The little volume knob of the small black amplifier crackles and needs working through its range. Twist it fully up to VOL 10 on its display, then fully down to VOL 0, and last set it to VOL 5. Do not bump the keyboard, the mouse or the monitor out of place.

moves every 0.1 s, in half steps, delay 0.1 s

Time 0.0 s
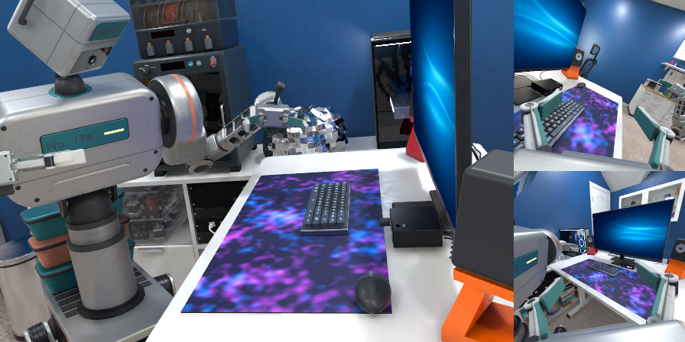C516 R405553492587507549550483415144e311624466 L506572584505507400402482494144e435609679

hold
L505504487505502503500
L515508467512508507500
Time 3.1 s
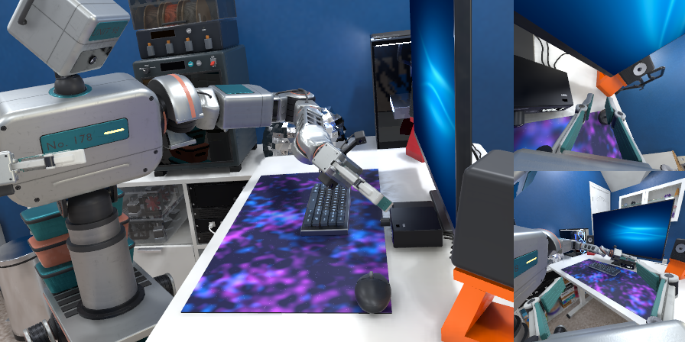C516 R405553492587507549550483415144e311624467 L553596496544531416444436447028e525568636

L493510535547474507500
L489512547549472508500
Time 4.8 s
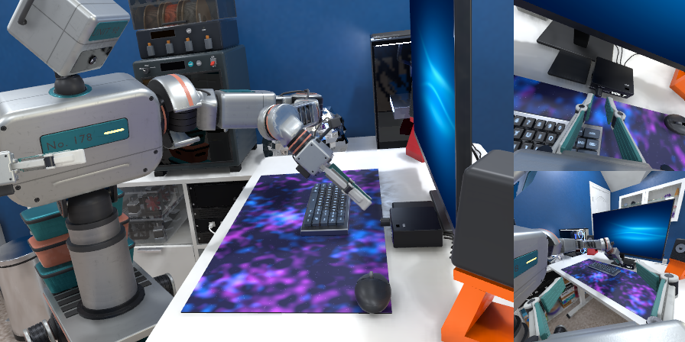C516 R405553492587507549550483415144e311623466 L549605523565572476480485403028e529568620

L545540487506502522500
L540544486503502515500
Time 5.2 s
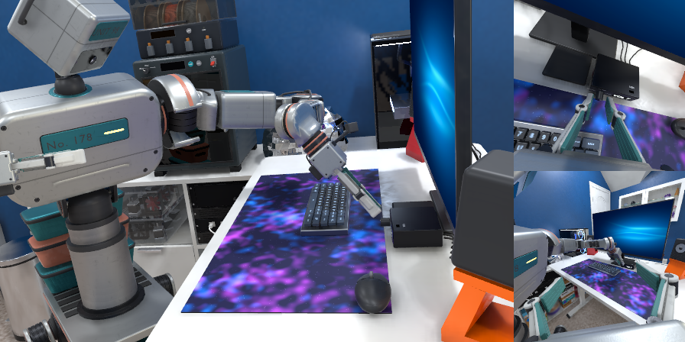C516 R406553492587507549550483415144e311623466 L555611521557579478481486403028e529568619

L516524493
L510514494
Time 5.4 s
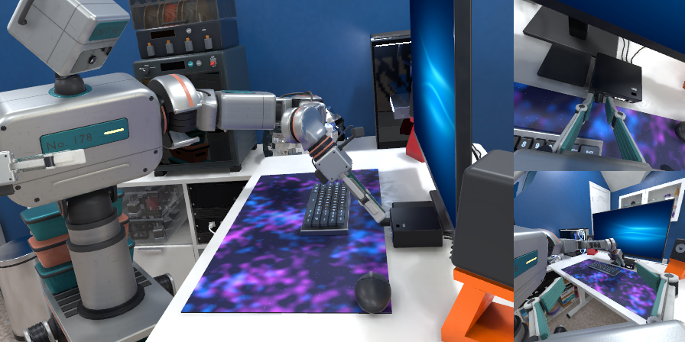C516 R405553492587507549550483415144e311623466 L557613520556580477481486403028e529569619

L505508499
L503504499
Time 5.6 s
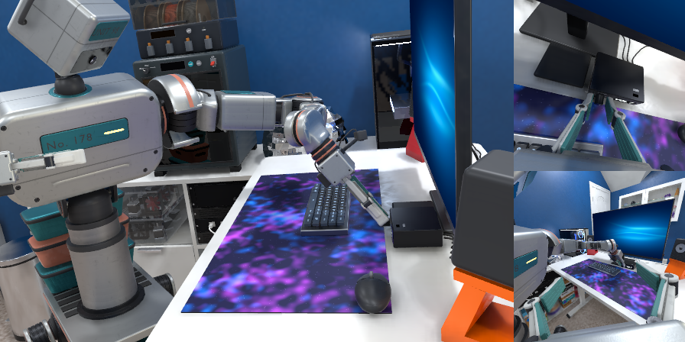C516 R405553492587507549550483415144e311623466 L558615520556580477481486403028e529570618

hold
hold
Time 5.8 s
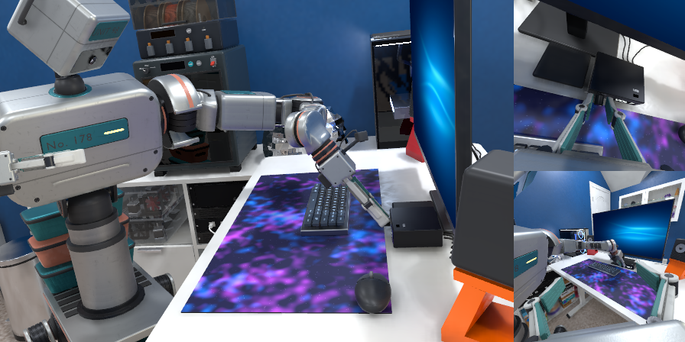C516 R405553492587507549550483415144e311623466 L558615520556580477481485403028e529570618

L500500500500500500487
hold
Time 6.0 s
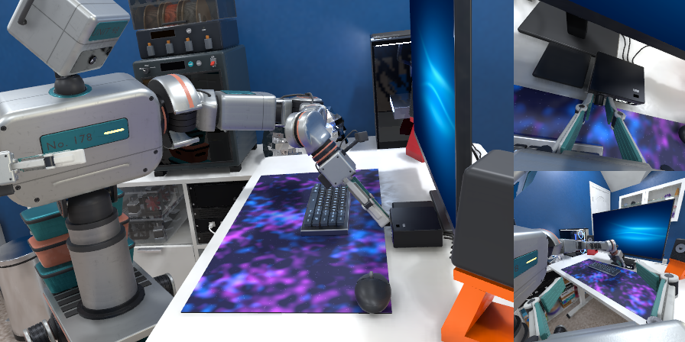C516 R405553492587507549550483415144e311623466 L558615520556579477481485403028e529570618

hold
hold
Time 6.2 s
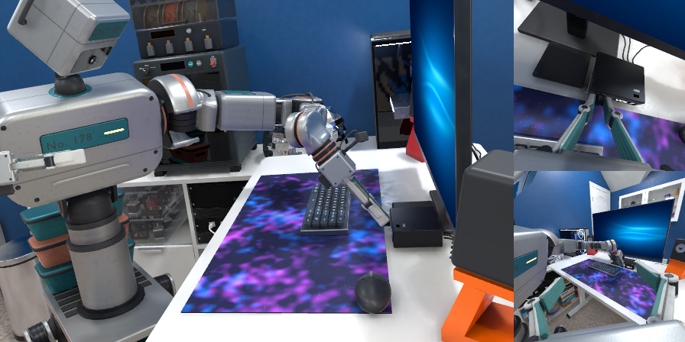C516 R405553492587507549550483415144e311623466 L558615520556580477481485403019e529570618

L500500500503500499500
L501500498515500497494
L500500496531500495500
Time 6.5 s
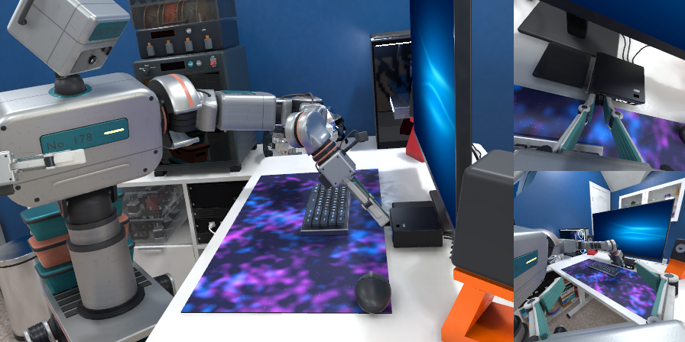C516 R405553492587507549550483415144e311623466 L558615520556580477481486403020e529570618

L500500493543500490500e508500412
L500500493548500489500
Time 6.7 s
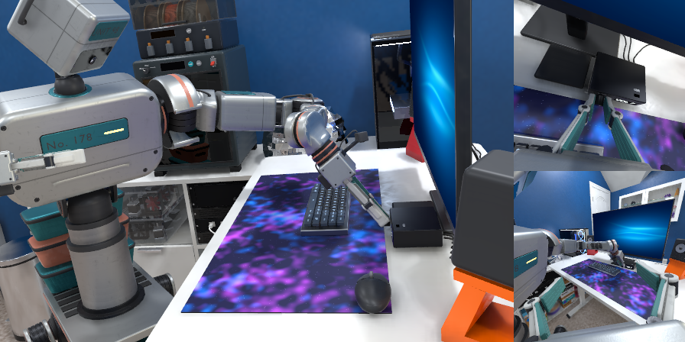C516 R405553492587507549550483415144e311623466 L558615520557580483481492402020e529570615

L501500491550502490500
L501502491550502490500
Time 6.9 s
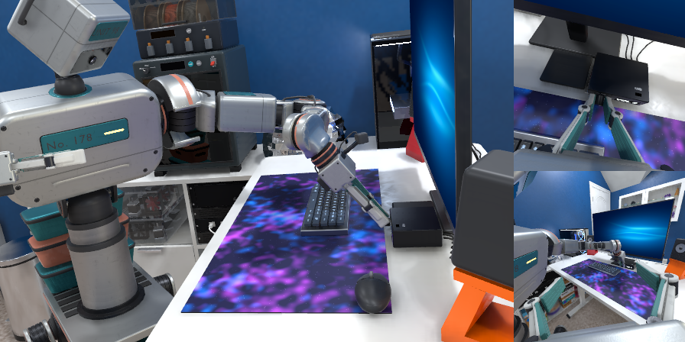C516 R406553492587507549550483415144e311624466 L558615519559580494482506402020e530570607

L501502491550502490500
L499502490548502489500
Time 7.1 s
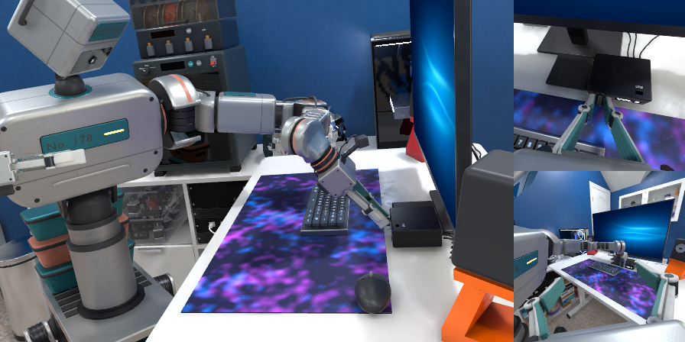C516 R405553492587507549550483415144e311624466 L558615519561579505482520404020e530570599

L499504490550502490500e486470409
L499504490550502490500e483452409
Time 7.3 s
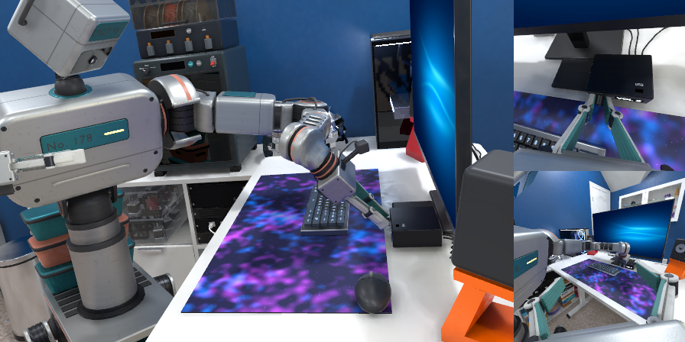C516 R405553492587507549550483415144e311624466 L558616518563576516483534408020e529569591

L499504490550502490500e480440407
L499506490547502491500e476438407
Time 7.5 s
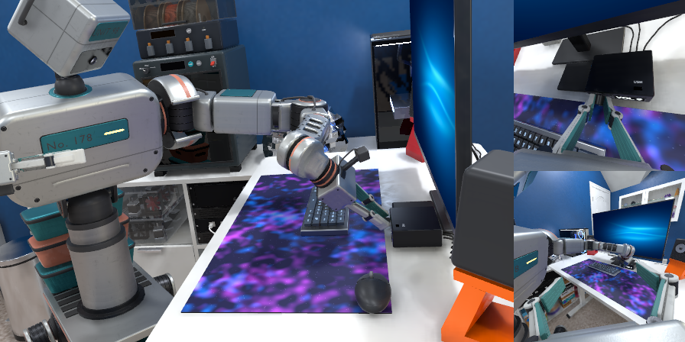C516 R405553492587507549550483415144e311624466 L558616518565571527484547413020e528566583

L499506490547502491500e468442405
L501506491544502491500e463450409
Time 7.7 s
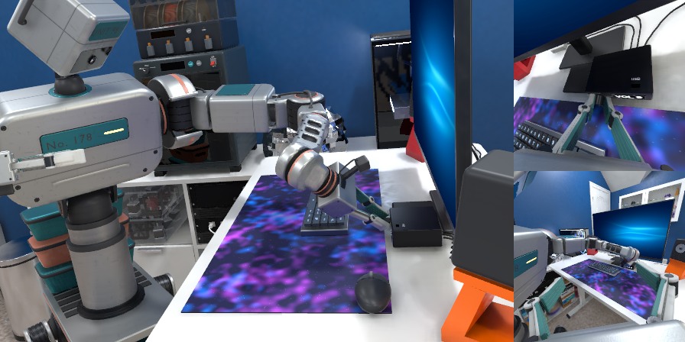C516 R405553492587507549550483415144e311624466 L558616517567564536486560421020e526560576

L500504493534502494500e470466436
L501502494
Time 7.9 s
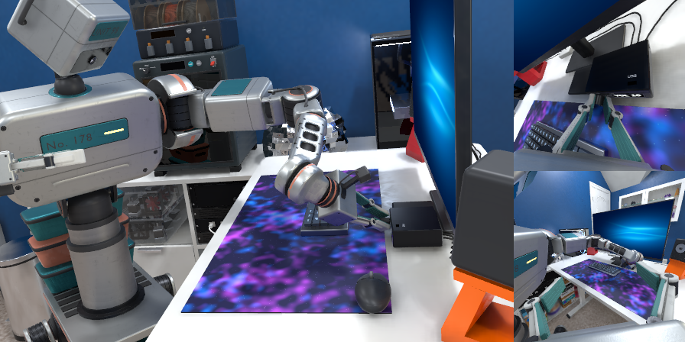C516 R405553492587507549550483415144e311624466 L557616517569557545487570430020e523556568

hold
L502500497
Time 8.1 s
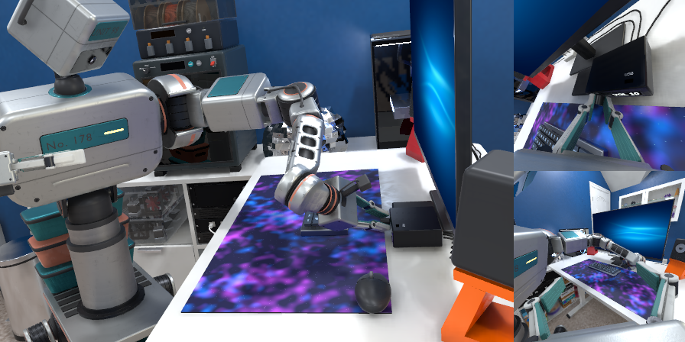C516 R405553492587507549550483415144e311624466 L557617516570553548488575435020e521554564

hold
hold
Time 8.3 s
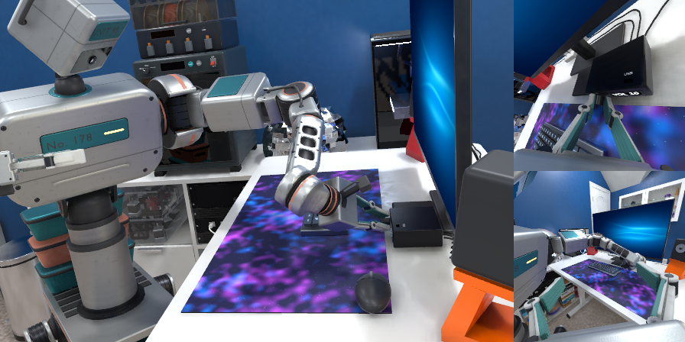C516 R405553492587507549550483415144e311624466 L557617516570553549488576436020e521554563

hold
L502498501485502503500e513486526
L501498503468502507500
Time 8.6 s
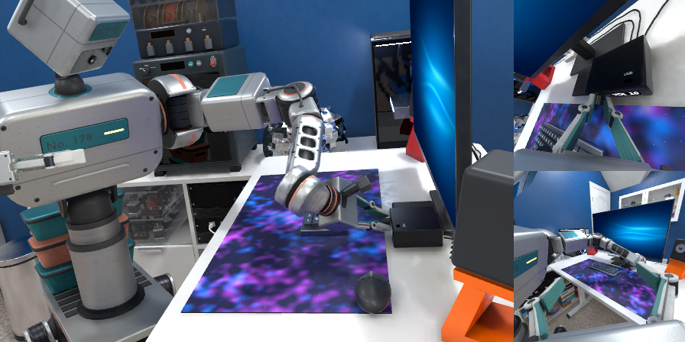C516 R405553492587507549550483415144e311623466 L557617516570553549488576436020e521554563

L502496504453500509500
L501496505447500511500
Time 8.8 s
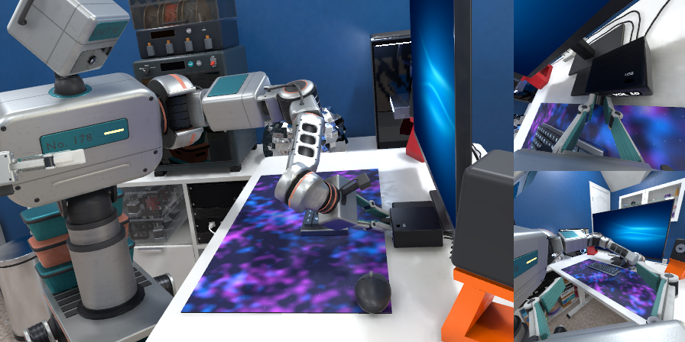C516 R405553492587507549550483415144e311624466 L558616516570556545487572431020e523552566

L501496505447498511500
L500498507447498511500
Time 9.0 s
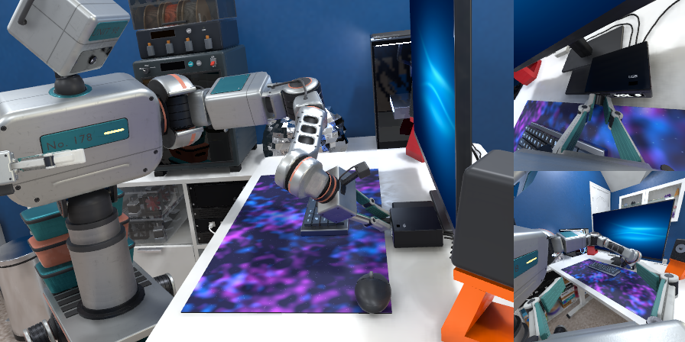C516 R405553492587507549550483415144e311623466 L558616517568564536484560422020e526552574

L500498507447498511500
L500498507447500511500
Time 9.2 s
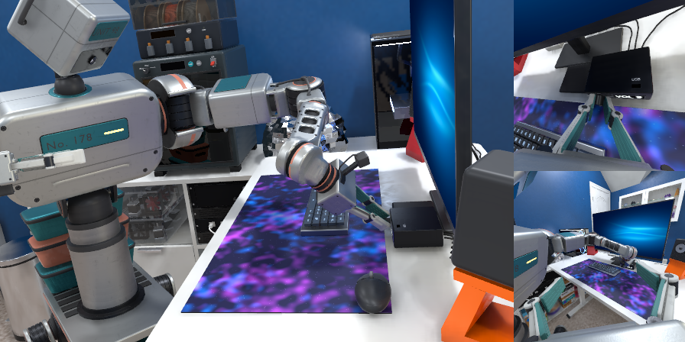C516 R405553492587507549550483415144e311624466 L558616517566571526483548414020e528553582

L502498508447500511500
L502498508449498512500
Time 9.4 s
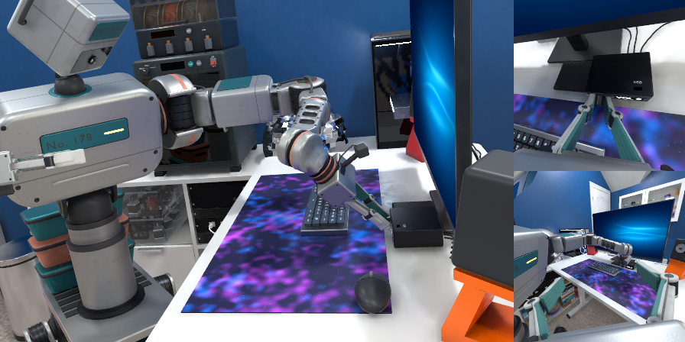C516 R405553492587507549550483415144e311624466 L558615518564575515482534408020e530554590

L502500508449498512500
L502500508450498510500
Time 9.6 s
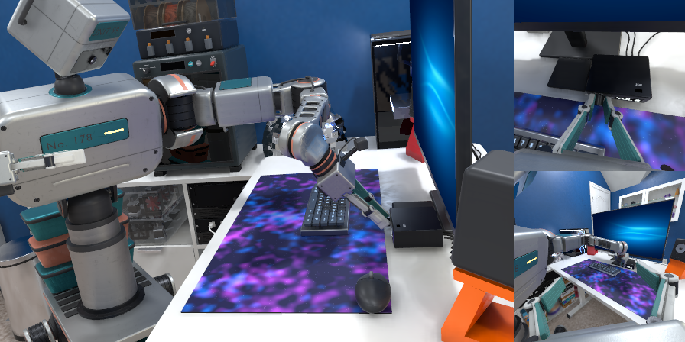C516 R405553492587507549550483415144e311624466 L558615518562579504481520404020e531555599

L502500508448498509500
L502502508448500509500
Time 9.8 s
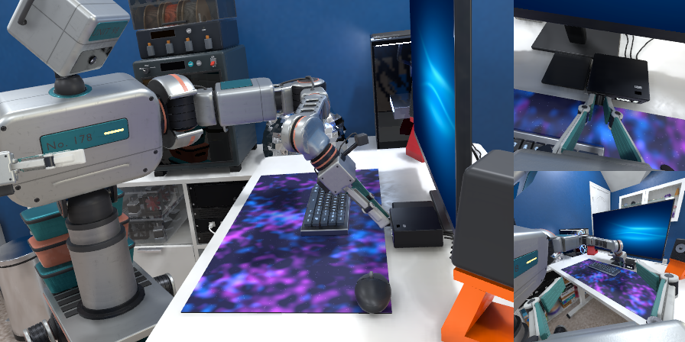C516 R405553492587507549550483415144e311624466 L558615519559580493481505402020e531556607

L502502508447500511500
L502502508449500512500
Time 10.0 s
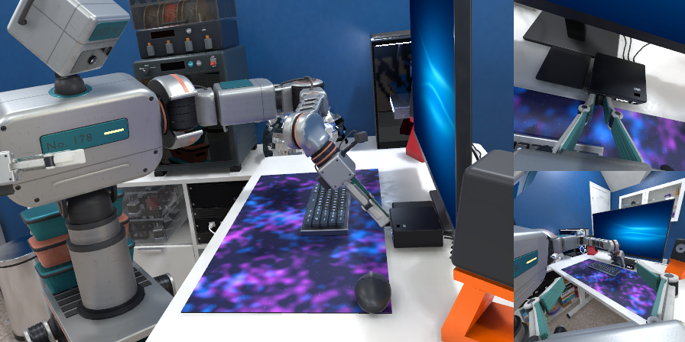C516 R405553492587507549550483415144e311624466 L558615519558580481481491402020e531558615

L502502508449500512500
L501504510449498512500
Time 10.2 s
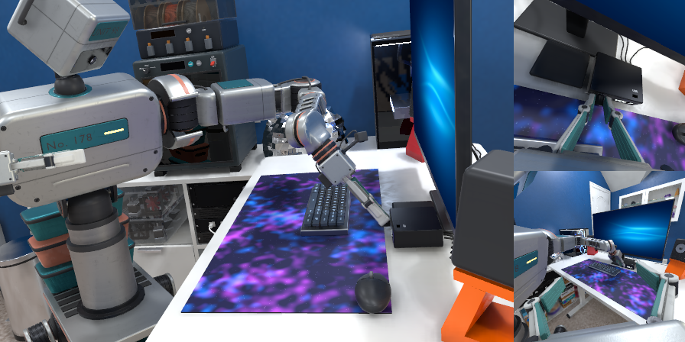C516 R405553492587507549550483415144e311623466 L558615520555577469481476405020e529558624

L501504510449498512500
L501504510449498512500
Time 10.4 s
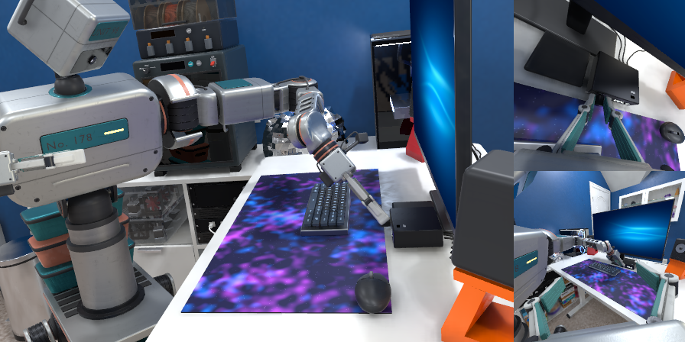C516 R405553492587507549550483415144e311624466 L558615520553574458482462409020e527559632

L502506508447500511500
L502506508452500511500
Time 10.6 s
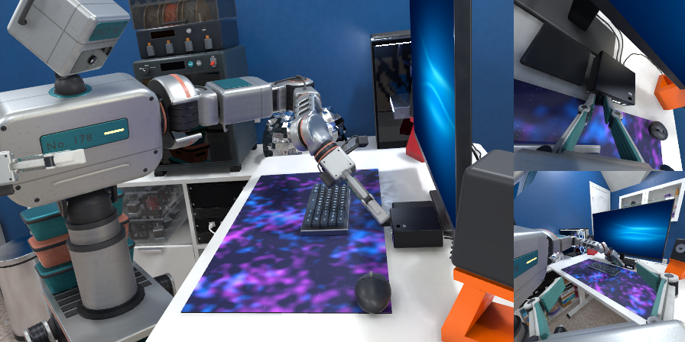C516 R405553492587507549550483415144e311624466 L559616521551569448483449416020e525558638

L500504507464500509500
hold
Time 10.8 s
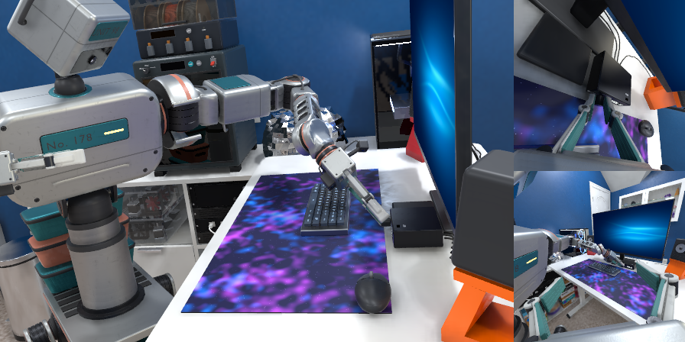C516 R405553492587507549550483415144e311624466 L559616521549562438484437424020e523558644

hold
L499502502
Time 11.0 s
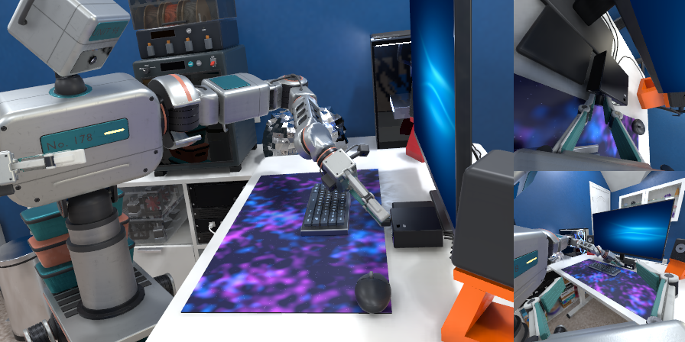C516 R406553492587507549550483415144e311623466 L559616522548558434485431429020e521558647

hold
hold
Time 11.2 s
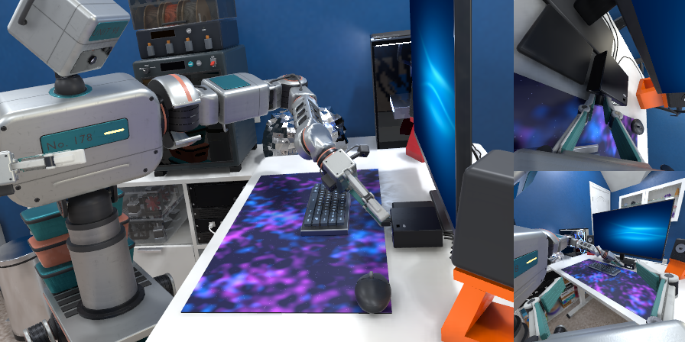C516 R406553492587507549550483415144e311623466 L559616522548557433486430430020e521557647

L499502502500498500510
L499502502500498500505
hold
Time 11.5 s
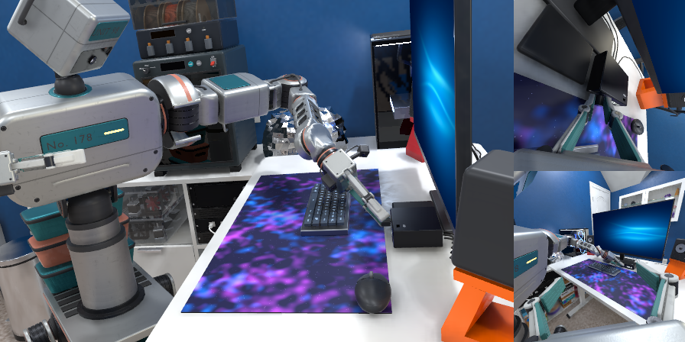C516 R405553492587507549550483415144e311623466 L559616522548557433486430430021e521557647

hold
hold
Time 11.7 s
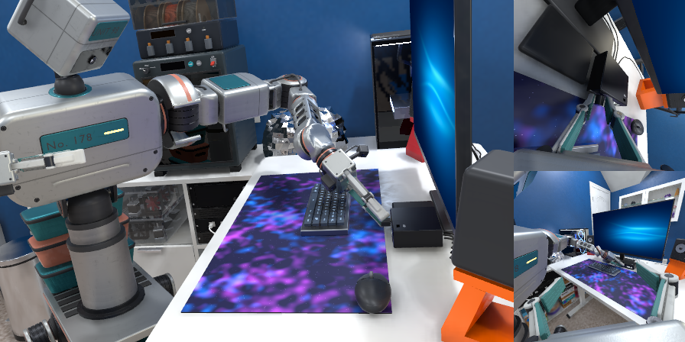C516 R405553492587507549550483415144e311624466 L559616522548557434486430430024e521558647

hold
L501500498507500500500
L500498496523500497500
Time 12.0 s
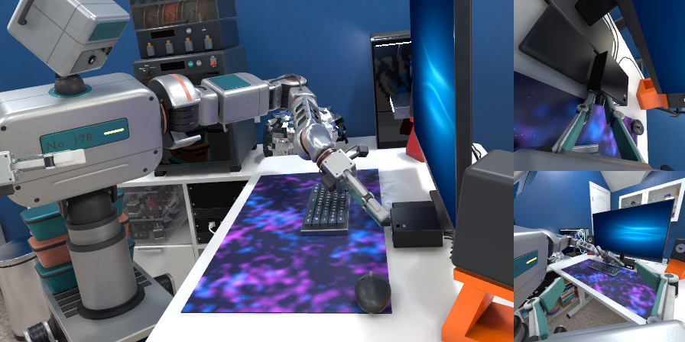C516 R405553492587507549550483415144e311624466 L559616522548557434486430430024e521558647

L499496495536502493500
L500496493547502491500
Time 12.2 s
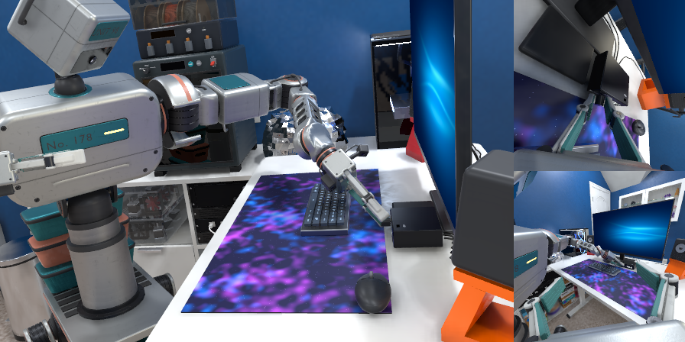C516 R405553492587507549550483415144e311624466 L559616522548559436486433427024e522558646

L497496494550502490500
L498496492550500490500
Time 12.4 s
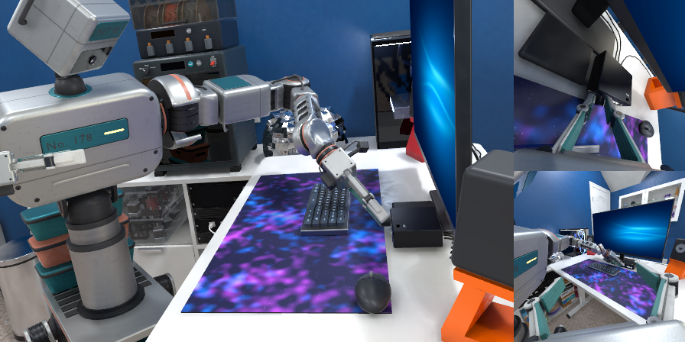C516 R405553492587507549550483415144e311624466 L559616521550565443484442420025e524558642

L498496492552500491500
L500496493552500491500
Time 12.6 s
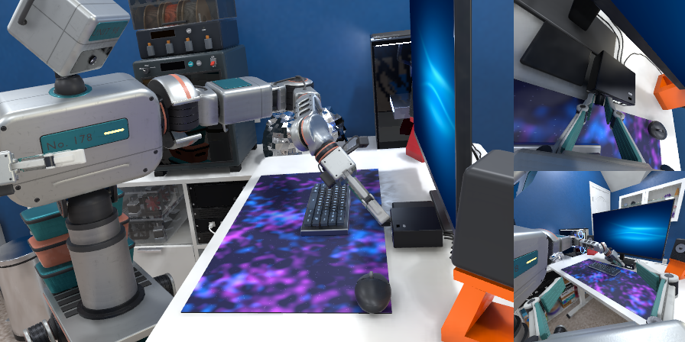C516 R405553492587507549550483415144e311623466 L559616521551571452483454413025e526559636

L498496492553500489500e525492399
L500498493551500488500
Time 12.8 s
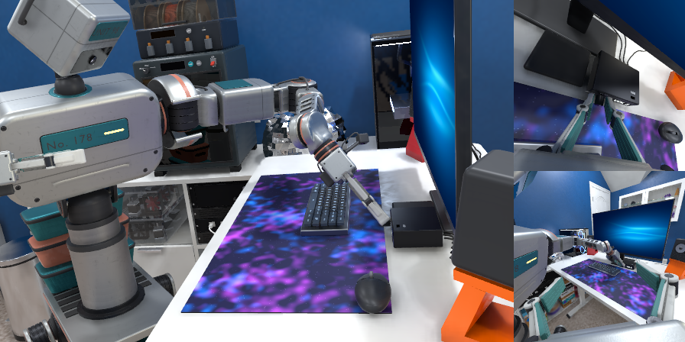C516 R406553492587507549550483415144e311623466 L559616520553576462481467408025e528559629

L501498491551500488500
L501498491551500488500
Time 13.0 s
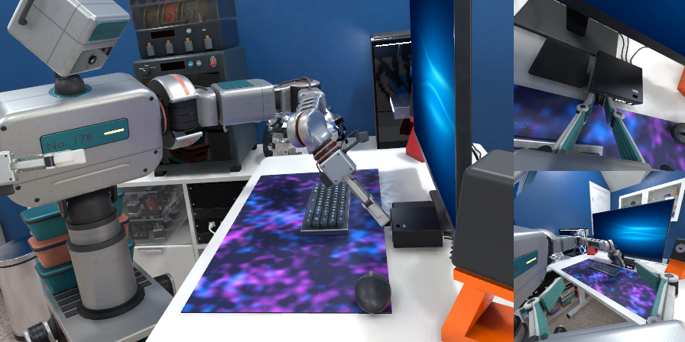C516 R405553492587507549550483415144e311624466 L558616520555579473480481404025e530558621

L500498493551500488500
L498500492551498488500
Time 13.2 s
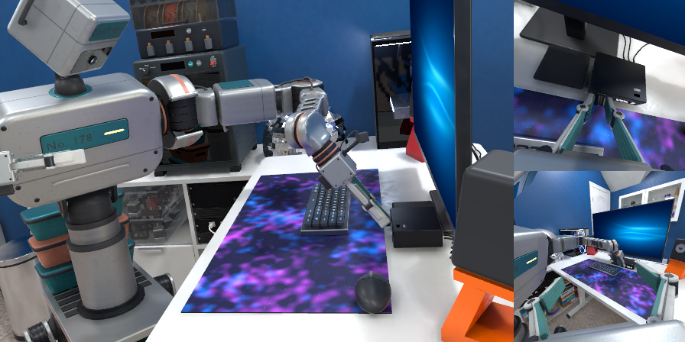C516 R405553492587507549550483415144e311624466 L558615519557580484480494402025e531558613

L498500492550498490500
L498500492550498490500
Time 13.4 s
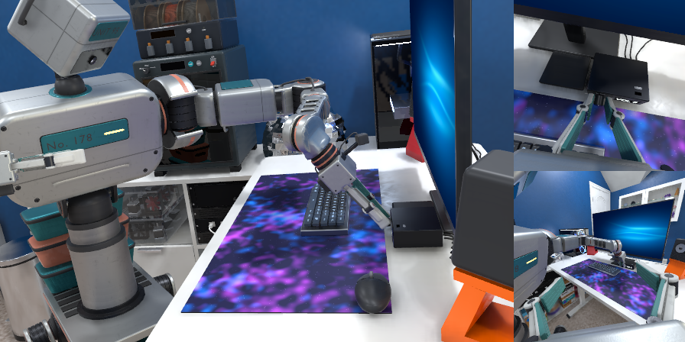C516 R405553492587507549550483415144e311624466 L558615519560580495480509402025e531557605

L500500493550500490500
L500500493551500488500
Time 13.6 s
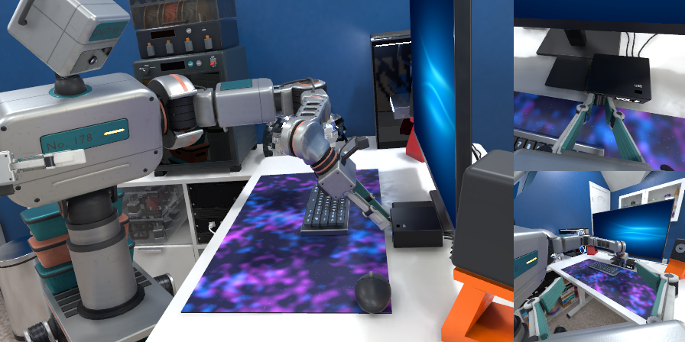C516 R405553492587507549550483415144e311624466 L558616518562578506481523404025e531556597

L499502495553500489500
L500502493551500488500
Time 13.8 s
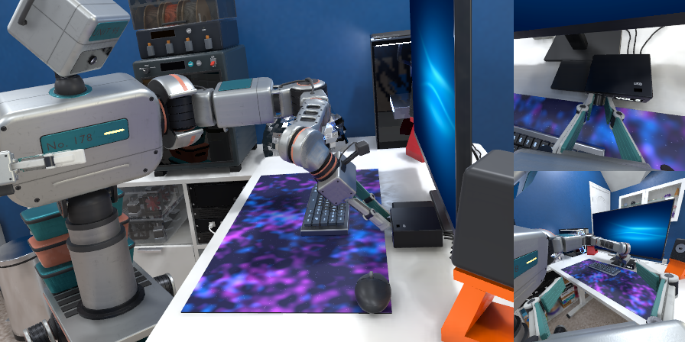C516 R405553492587507549550483415144e311624466 L558616517564575516481536409025e530555589

L500502493550500490500
L499504495550500490500
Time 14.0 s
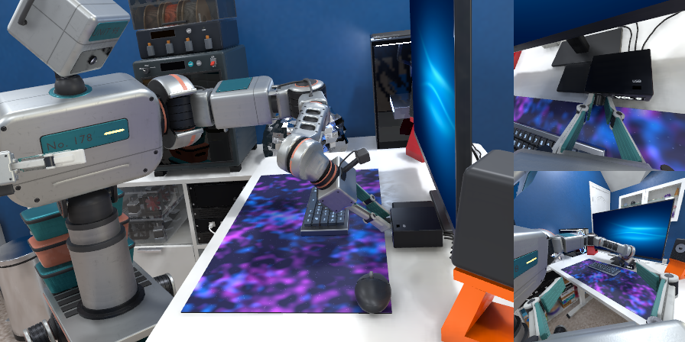C516 R405553492587507549550483415144e311624466 L558616517566570527483549415025e528555581

L499504495542500492500e467484418
L499502497527500493500
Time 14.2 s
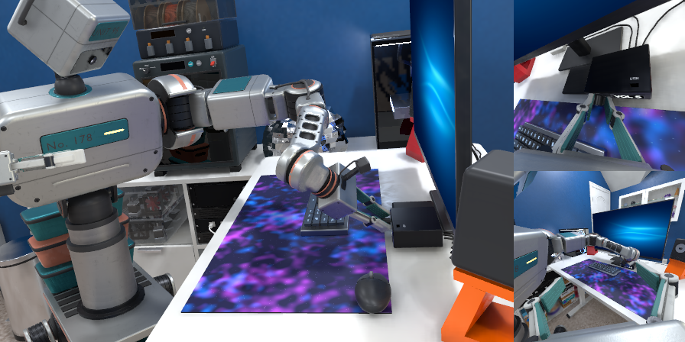C516 R405553492587507549550483415144e311624466 L558616516568564536484561422025e526554574

hold
hold
